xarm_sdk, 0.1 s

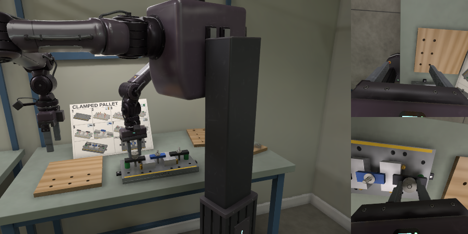R 344 100 92, 0 0 -100, 19 98 0, 34. L 347 411 226, 0 0 -100, 91 -40 0, 102. Base. Camera -537 547 525, 76 -59 -27, -62 -79 -2
right.set_servo_cartesian([344.0, 99.9, 91.7, -179.9, 0.1, 169.2])
right.set_gripper_position(261)
left.set_servo_cartesian([346.6, 411.0, 226.1, -179.9, 0.0, 66.1])
left.set_gripper_position(786)
base.move(0.0, 0.0, 0.0)

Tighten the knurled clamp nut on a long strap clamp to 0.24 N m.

right.set_servo_cartesian([344.2, 99.1, 92.0, -179.8, 0.1, 142.2])
right.set_gripper_position(0)
left.set_servo_cartesian([346.6, 410.6, 226.3, -179.9, -0.1, 66.1])
